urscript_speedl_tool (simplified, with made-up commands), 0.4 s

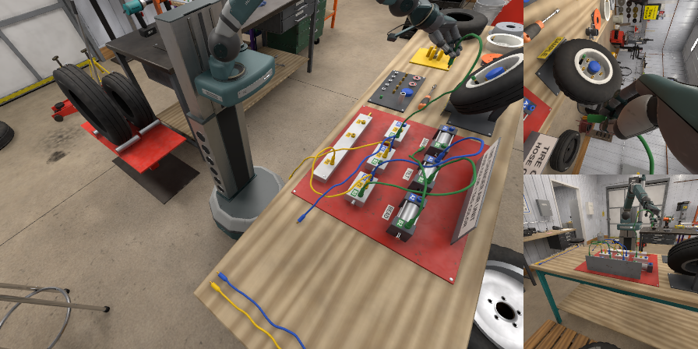R 568 386 753, 46 66 -59, 82 -7 57, 0, tips 13 41 124, 25 59 126, 7 48 124. Base. Camera 1570, -7 78 62, 100 8 0

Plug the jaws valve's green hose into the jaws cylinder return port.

speedl(in_tool([-0.008, -0.047, 0.215, 0.14, -0.01, 0.13]), a=5)
rq_move(255)
set_thumb([0.000, 0.003, -0.001])
set_index([0.000, 0.000, 0.000])
set_middle([0.000, 0.000, 0.000])
set_base([0.000, 0.000, 0.000])
